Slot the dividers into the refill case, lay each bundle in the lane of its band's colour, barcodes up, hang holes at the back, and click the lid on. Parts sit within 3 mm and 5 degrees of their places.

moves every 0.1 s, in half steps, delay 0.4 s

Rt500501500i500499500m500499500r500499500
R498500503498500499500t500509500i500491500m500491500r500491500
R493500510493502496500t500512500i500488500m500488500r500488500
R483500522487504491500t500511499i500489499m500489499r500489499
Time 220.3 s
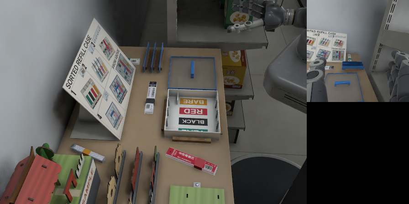C545 R572653518405507530529490595152t500408676i530590678m500590678r470590678e663552494

R473502535480504487500t500508499i500490499m500490499r500490499
R468504542476506482500t500507500i500489500m500489500r500489500
R467504543474510478500t500506500i500488500m500488500r500488500
R467506540474512478500t500507500i500488500m500488500r500488500
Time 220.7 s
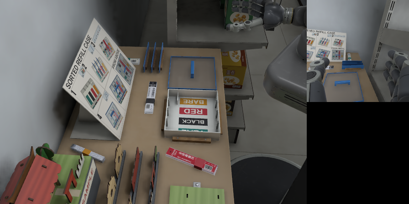C545 R571653519405510530530493595139t500417677i530580679m500580679r470580679e661551494

R466508538476514478500t500507500i500488500m500488500r500488500
R469508537477516476500t500508499i500488500m500488500r500488500
R468508534480516475500t500509499i500488500m500488500r500488500
R466510530480516475500t500510499i500488500m500488500r500488500
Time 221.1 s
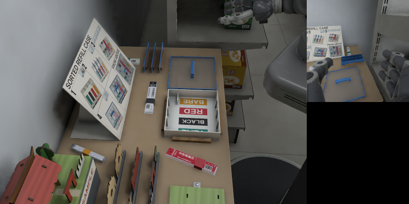C545 R564654528409528531534507594118t500425676i530566678m500566678r470566678e644540491

R467512529480518475500t500510500i500488500m500488500r500488500
R468512527482520476500t500511500i500488500m500488500r500488500
R465512525484520477500t500511500i500488500m500488500r500488500
R461514523484520477500t500511500i500488500m500488500r500488500
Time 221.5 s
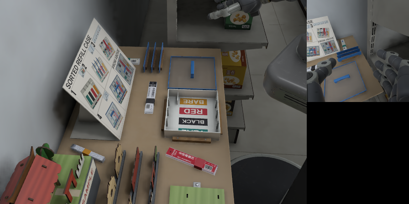C545 R557657536419548534546515587094t500434676i530552678m500552678r470552678e629531484

R457518522484522477500t500512500i500495500m500495500r500495500
R454522520483526482500t500512500i500495500m500495500r500495500
R449526517484528485500t500512500i500497500m500497500r500497500
R443530511483530489500t500512500
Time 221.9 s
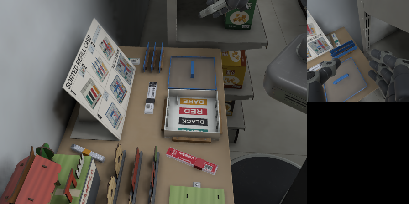C545 R550660542434566536561519577068t500446676i530538678m500538678r470538678e618527478

R439532506481532493500t500502500
R436536499483530496500t500508498i500494499m500494499r500494499
R436538496483528501500t500502500i500499500m500499500r500499500
R437538490484528502500t500508498i500497499m500497499r500497499
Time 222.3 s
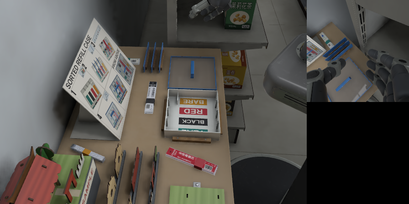C545 R540666547450578538577520561049t500459676i530532678m500532678r470532678e608528479

R439538487484528502500t500502501i500502501m500502501r500502501
R438538481486528500500t500503500i500499500m500499500r500499500
R441538481485526497500t500500501i500502500m500502500r500502500
R444536480487524494500
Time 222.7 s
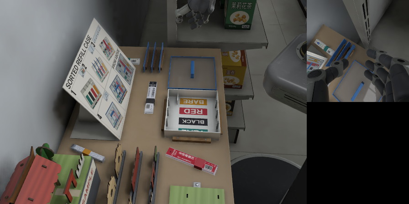C545 R526674546459584536588526539040t500465675i530528678m500528678r470528678e592532481

R449534479489524491500i500502500m500502500r500502500e432530480
R454530480492522490500e445530489
R459530483493522488500
R464526486495518490500
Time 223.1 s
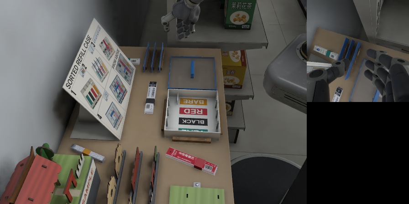C545 R513683542467588534594529517038t500468675i530529678m500529678r470529678e576539480

R473520487495512492500e475524505
R482514491497510493500e486520510
R489510498499506494500
R492506497499502497500
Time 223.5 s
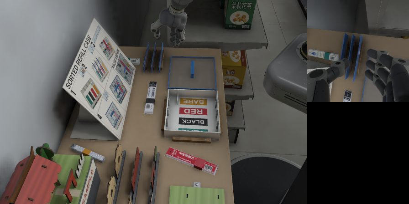C545 R504689538479592532597522500039t500467676i530530678m500530678r470530678e564545478

Re502504508
R500500500
hold
hold
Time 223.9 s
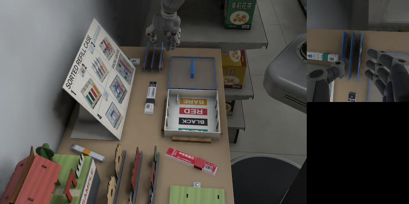C545 R500693537485594532598518494039t500467676i530530678m500530678r470530678e560550479

hold
hold
R502504501497502498500t500509500i500491500m500491500r500491500
R499510502495502497500t500512500i500489500m500489500r500489500
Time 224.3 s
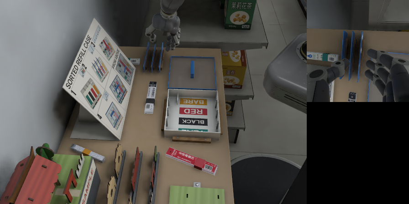C545 R500693537485594532598517493039t500467676i530530678m500530678r470530678e560550479

R498520506493500493500t500512500i500489500m500489500r500489500e508522536
R497524505490500489500t500503500i500499500m500499500r500499500e508532546
R498526506490502489500t500509497i500495499m500495499r500495499e509536549
R497528505489502491500t500501500i500499500m500499500r500499500e509540549
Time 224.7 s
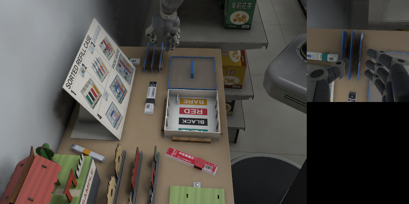C545 R500693537487594530598516492032t500471676i530527678m500527678r470527678e560550480

R497528505489502491500t500508497i500495499m500495499r500495499e509544549
R497528505490502489500t500500502i500498501m500498501r500498501e508546546
R498530506492502490500t500503500i500498500m500498500r500498500e506546539
R498532503494500494500t500508497i500495498m500495498r500495498e504542531
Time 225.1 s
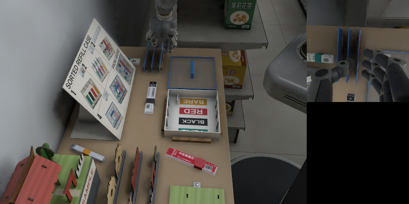C545 R499699537494597524599508491016t500480675i530520678m500520678r470520678e561557489

R499534502t500499501i500499500m500499500r500499500e499532521
R500534500i500501501m500501501r500501501
R500526500
R500514500t500497501
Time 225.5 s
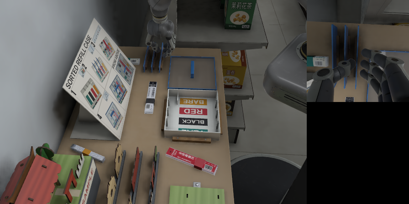C545 R499705539502598517599500489010t500483675i530517678m500517678r470517678e563567499

R500506500
hold
hold
hold
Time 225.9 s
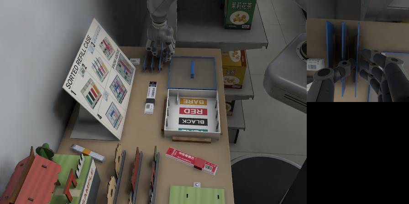C545 R499712539502599517599500489010t500483676i530516678m500516678r470516678e562573502

Rt500499500
Rt500505500i500495500m500495500r500495500
hold
Rt500505500i500494500m500494500r500494500
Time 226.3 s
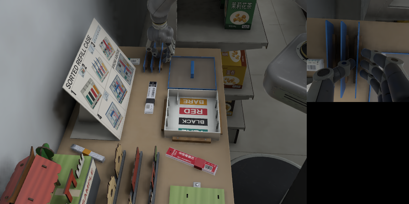C545 R499712539502599517599500489011t500482676i530516678m500516678r470516678e562573502

Rt500505500i500494500m500494500r500494500
Rt500505500i500494500m500494500r500495500
Rt500502499i500498499m500499499r500498499
Rt500508496i500497498m500497498r500496498
Rt500513493i500494496m500494496r500494496
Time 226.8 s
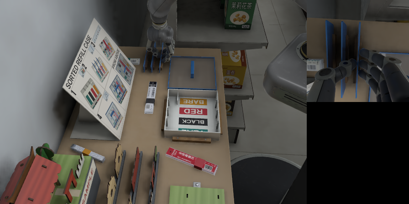C545 R499712539502599517599500489003t500486676i530512678m500512678r470512678e562573502

R500494500t500514493m500493497r500493497
R500486500t500514494i500492497m500492497r500493497
R501470498t500513494
R502450494501498503500
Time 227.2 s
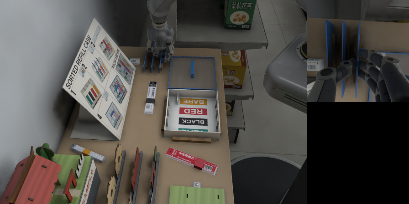C545 R499712539502599517599500489000t500487676i530510678m500510678r470510678e562573502

R506440476503490507500
R516444449505478510500
R521456428509468515500
R524470415511462519500
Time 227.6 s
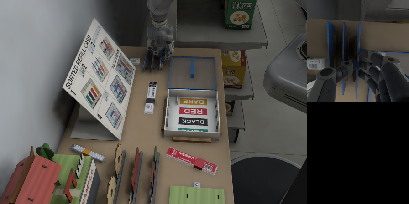C545 R499709538502599517599500489000t500488675i530510678m500509678r470509678e563571501

R525482414510462518500
R520488436507472512500
R510494466504486505500
R505500482502492504500
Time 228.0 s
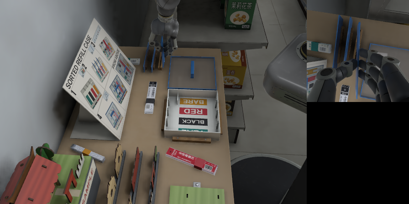C545 R501697529491597521600509505000t500488675i530509678m500509678r470509678e569555494

R505500484502492504500
R506498480503492502500e481490456
R510500478502494501500e496492481
R510500480502492501500e519496515
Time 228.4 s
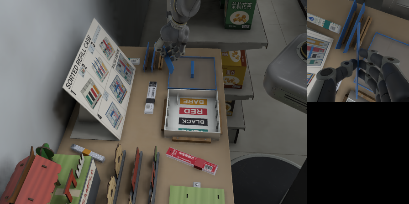C545 R505694515477594524595517526000t500488675i530509678m500509678r470509678e569544481

R507498485503492502500
R504498483502492504500
R501496479502492504500
R505496482504492505500
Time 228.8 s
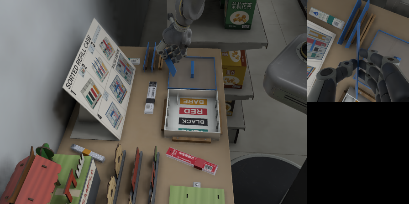C545 R506694511473593524593519532000t500488675i530509678m500509678r470509678e566542474

R506498483504492505500
R506498476502490504500
R516496439507474504500
R526494400513458506500
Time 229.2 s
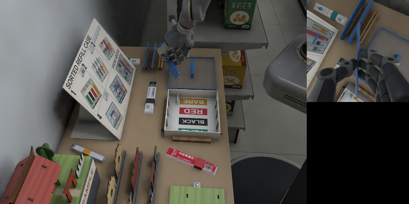C545 R507693507470592524590520538000t500488675i530509678m500509678r470509678e571541479

R530494384512452500500
R529498385507452490500
R521502402503460481500e478480453
R518502421501468477500e476480449
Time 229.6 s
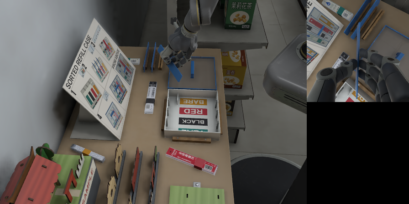C545 R509693499464590524585521549000t500488675i530509678m500509678r470509678e577541485

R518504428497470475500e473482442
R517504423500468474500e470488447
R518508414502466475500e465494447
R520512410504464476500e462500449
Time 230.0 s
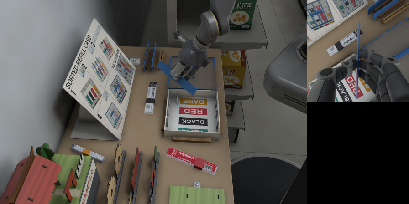C545 R515692475462591517564512576000t500488675i530509678m500509678r470509678e577538480

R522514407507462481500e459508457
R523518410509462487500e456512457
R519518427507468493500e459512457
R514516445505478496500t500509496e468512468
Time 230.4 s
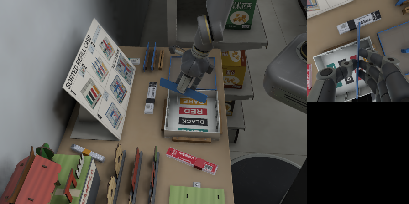C545 R520693458477597510545501589000t500488675i530509678m500509678r470509678e571536469

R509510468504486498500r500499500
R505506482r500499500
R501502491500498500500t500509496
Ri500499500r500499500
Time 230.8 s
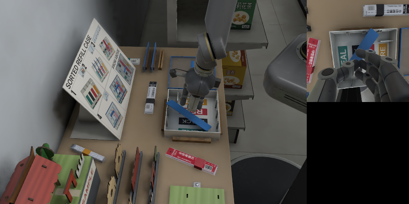C545 R524697439484598511519492598000t500493674i530503675m500510678r470503675e562537459

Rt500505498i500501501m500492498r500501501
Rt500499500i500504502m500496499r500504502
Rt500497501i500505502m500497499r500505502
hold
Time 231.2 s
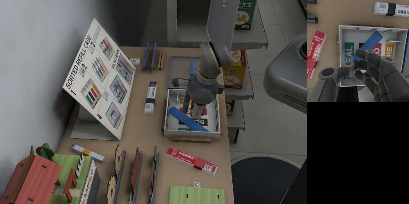C545 R526698434484598512512490599000t500493674i530502675m500511678r470502675e559539456

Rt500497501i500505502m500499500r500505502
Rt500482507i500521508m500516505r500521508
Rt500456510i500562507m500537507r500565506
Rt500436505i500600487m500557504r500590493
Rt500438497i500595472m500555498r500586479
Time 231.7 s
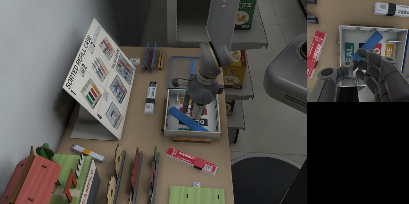C545 R526698434484598512512490599000t500490675i530506677m500511679r470506677e559539456

Rt500456493m500538495r500553479
Rt500475493m500528493r500523487
Rt500487496i500509493m500516495r500515489
Rt500492497r500512491
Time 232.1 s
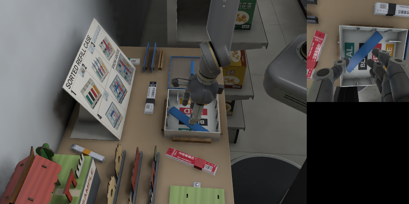C545 R526698434484598512512490599065t500455685i530563686m500544686r470562686e559539456

Rt500501498m500496499
R501500503498502499500t500509498m500489499
R500500504498506499500t500509499
R496502507498510499500t500510499m500490499
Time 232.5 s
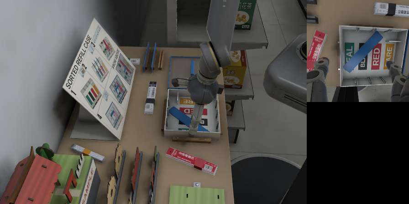C545 R526698434484598512512490599151t500412678i530624658m500587680r470616664e559539456

R496502507497512498500t500508500m500489500
R496502507494514498500t500508500m500488500
R496500507494516498500t500506500m500488500
R495500508495516497500t500506499m500488500
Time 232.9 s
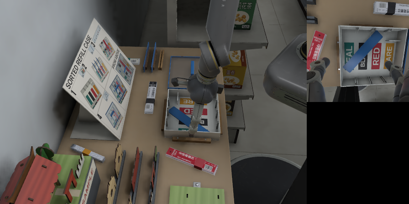C545 R526698435485598511515491599138t500418676i530625657m500579678r470623659e559539457

R495502508495516497500t500507499m500488500
R496502509497516498500t500508499m500488500
R497500508497516498500t500509500m500488500
R496500507495516497500t500509500m500488495
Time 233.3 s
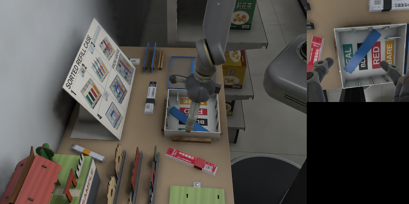C545 R525699436487599509525494597116t500427676i530625657m500566678r470623659e559539458

R495502508495514497500t500509500m500488490
R496502509497514498500t500510500m500487483
R496502507497516498500t500510500m500496492
R496502507495516497500t500510499m500496492
